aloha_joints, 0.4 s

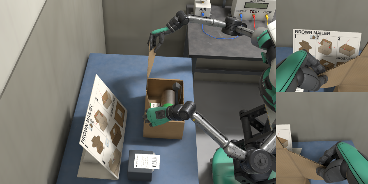R joints 73 54 -46 89 71 -60 56, 656 -231 271, 19 60 -77, 96 -28 2, 0, tips 15 38 124, 21 51 124, 5 52 125, -13 52 122, -28 50 109. L joints 68 50 -40 93 64 -64 61, 650 212 272, 20 -60 -77, -95 -30 -1, 0, tips 15 -39 124, 20 -52 125, 5 -52 125, -12 -52 122, -28 -50 110. Torso joints 239. Base. Camera 641 1222 1433, 5 -70 -71, -100 -7 1
[1.184, 0.873, -0.695, 1.618, 1.111, -1.117, 1.063, 0.00, 0.015, -0.039, 0.124, 0.020, -0.052, 0.125, 0.005, -0.052, 0.125, -0.012, -0.052, 0.122, -0.028, -0.050, 0.110, 1.265, 0.937, -0.809, 1.557, 1.239, -1.040, 0.981, 0.00, 0.015, 0.038, 0.124, 0.021, 0.051, 0.124, 0.005, 0.052, 0.125, -0.013, 0.052, 0.122, -0.028, 0.050, 0.109, 0.239, 0.000, 0.000, 0.000]

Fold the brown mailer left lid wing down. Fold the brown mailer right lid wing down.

[1.153, 0.891, -0.743, 1.920, 0.775, -1.323, 1.607, 0.00, 0.017, -0.057, 0.117, 0.020, -0.040, 0.121, 0.004, -0.048, 0.122, -0.013, -0.051, 0.121, -0.027, -0.050, 0.109, 1.232, 0.995, -0.849, 1.897, 0.866, -1.208, 1.602, 0.00, 0.017, 0.057, 0.117, 0.020, 0.044, 0.121, 0.005, 0.046, 0.122, -0.012, 0.049, 0.120, -0.027, 0.050, 0.109, 0.239, 0.000, 0.000, 0.000]
